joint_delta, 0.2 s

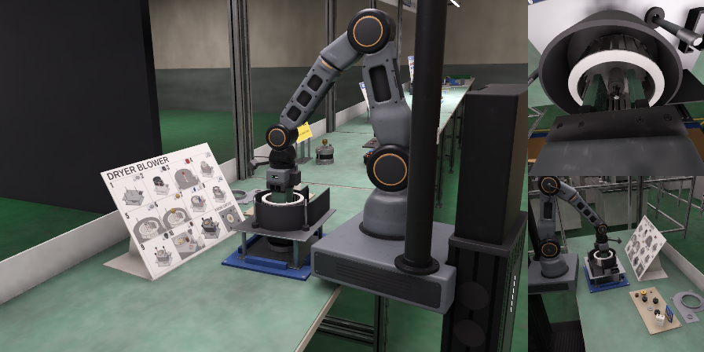R joints -12 5 139 0 35 2, 347 61 144, 2 0 -100, 18 -98 0, 34. Torso joints 529. Base. Camera -334 1054 550, 58 -77 -26, -81 -59 -3

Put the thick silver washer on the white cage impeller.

R508442480500578502500 B500500500
